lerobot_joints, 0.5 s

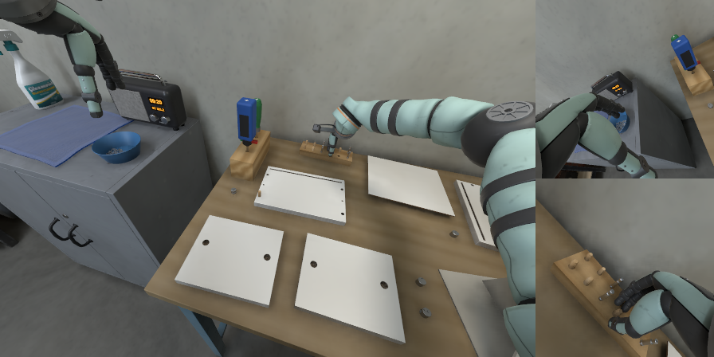R joints 106 61 -114 64 -111 54 -129, 695 -391 35, 0 0 -100, 87 -50 0, 16, tips 13 25 105, 20 54 106, 5 54 105. L joints 117 61 -61 99 124 -119 104, 522 123 317, 0 0 -100, -100 0 0, 81, tips 13 10 103, 18 -89 104, 3 -90 105. Torso joints 196. Base. Head -14 32. Camera 178 -22 441, 71 -20 -68, -24 -97 4
{"right_j1.pos": 105.6, "right_j2.pos": 61.2, "right_j3.pos": -114.4, "right_j4.pos": 64.5, "right_j5.pos": -110.7, "right_j6.pos": 53.6, "right_j7.pos": -128.5, "right_grip.pos": 20, "right_thumb_x.pos": 12.7, "right_thumb_y.pos": 24.9, "right_thumb_z.pos": 104.6, "right_index_x.pos": 20.3, "right_index_y.pos": 53.9, "right_index_z.pos": 105.8, "right_middle_x.pos": 5.4, "right_middle_y.pos": 53.9, "right_middle_z.pos": 105.0, "left_j1.pos": 117.5, "left_j2.pos": 61.2, "left_j3.pos": -61.4, "left_j4.pos": 99.2, "left_j5.pos": 124.2, "left_j6.pos": -118.7, "left_j7.pos": 103.9, "left_grip.pos": 100, "left_thumb_x.pos": 12.7, "left_thumb_y.pos": 10.3, "left_thumb_z.pos": 103.3, "left_index_x.pos": 17.8, "left_index_y.pos": -89.0, "left_index_z.pos": 104.3, "left_middle_x.pos": 3.4, "left_middle_y.pos": -89.5, "left_middle_z.pos": 105.3, "t1.pos": 195.8, "forward.pos": 0.0, "left.pos": 0.0, "turn_left.pos": 0.0, "pan.pos": -14.0, "tilt.pos": 32.3}

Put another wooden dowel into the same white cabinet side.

{"right_j1.pos": 105.6, "right_j2.pos": 61.2, "right_j3.pos": -114.4, "right_j4.pos": 64.5, "right_j5.pos": -110.7, "right_j6.pos": 53.6, "right_j7.pos": -128.5, "right_grip.pos": 6, "right_thumb_x.pos": 12.8, "right_thumb_y.pos": 32.6, "right_thumb_z.pos": 103.6, "right_index_x.pos": 19.4, "right_index_y.pos": 47.3, "right_index_z.pos": 104.8, "right_middle_x.pos": 5.4, "right_middle_y.pos": 48.5, "right_middle_z.pos": 105.0, "left_j1.pos": 117.5, "left_j2.pos": 61.2, "left_j3.pos": -61.4, "left_j4.pos": 99.2, "left_j5.pos": 124.2, "left_j6.pos": -118.7, "left_j7.pos": 103.9, "left_grip.pos": 100, "left_thumb_x.pos": 12.7, "left_thumb_y.pos": 10.3, "left_thumb_z.pos": 103.3, "left_index_x.pos": 17.8, "left_index_y.pos": -89.0, "left_index_z.pos": 104.3, "left_middle_x.pos": 3.4, "left_middle_y.pos": -89.5, "left_middle_z.pos": 105.3, "t1.pos": 195.8, "forward.pos": 0.1, "left.pos": 0.0, "turn_left.pos": 0.0, "pan.pos": -14.0, "tilt.pos": 32.3}
